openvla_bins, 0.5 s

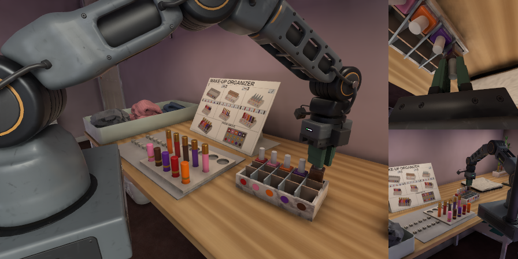R 313 75 495, 5 94 33, 95 -14 26, 15. Base. Camera 358, -5 -94 -33

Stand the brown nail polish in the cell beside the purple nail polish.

129 145 134 128 128 128 0 128 128 128
